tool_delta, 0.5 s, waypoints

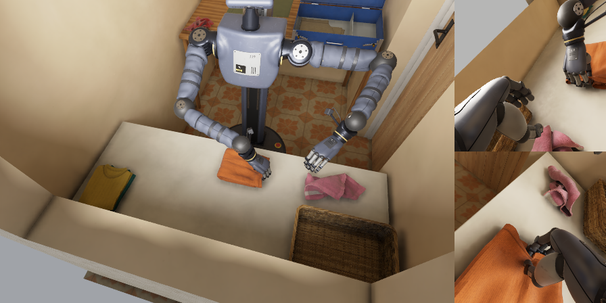R 86 1096 633, -13 99 4, 95 13 -27, 6, tips 17 44 118, 21 61 123, 4 68 123, -13 69 122, -28 71 109. L 293 929 570, -22 97 -14, 80 26 54, 46, tips 15 -16 124, 21 -77 125, 4 -77 125, -13 -78 122, -28 -80 110. Base. Camera 1110, -5 82 56, 100 6 0

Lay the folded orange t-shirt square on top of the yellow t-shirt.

R500494503501501500494t501515494i499487497m500491499r500491500l500492500 L500500500500500500501t500500500i500500500m500500500r500500500l500500500
